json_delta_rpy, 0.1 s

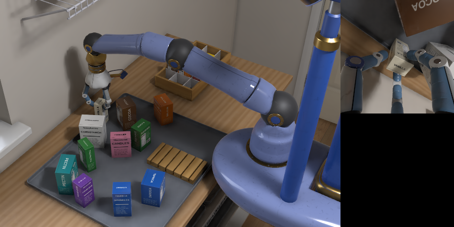R 691 72 95, -1 -1 -100, -16 99 -1, 40, tips 0 -28 147, 24 14 147, -25 14 147. Base. Camera -266 1177 1273, 39 -65 -65, -85 -52 1

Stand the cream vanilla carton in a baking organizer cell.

{"arm": {"grip": 0.24, "thumb": {"thumb_x": 0.0, "thumb_y": 0.4, "thumb_z": 2.0}, "index": {"index_x": 3.2, "index_y": 1.0, "index_z": 2.0}, "middle": {"middle_x": -2.1, "middle_y": 1.9, "middle_z": 2.0}}}
